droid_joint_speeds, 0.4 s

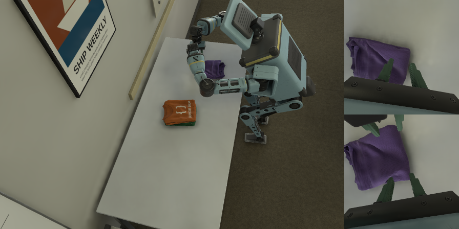R joints 120 20 -72 85 -85 96 -29, 549 -40 77, -12 24 -96, 99 9 -10, 39. L joints 124 23 -77 90 94 -102 -17, 534 79 77, -10 -5 -99, 99 8 -10, 40. Torso joints 251. Base. Camera 194 1460 1638, 22 -51 -83, -96 -26 -10

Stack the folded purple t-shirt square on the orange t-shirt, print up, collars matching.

[-0.07, -0.04, -0.04, -0.12, -0.04, -0.06, -0.10, 0.64, -0.04, -0.03, -0.09, -0.11, -0.03, 0.08, -0.10, 0.63, 0.000, 0.000, 0.000, 0.000]
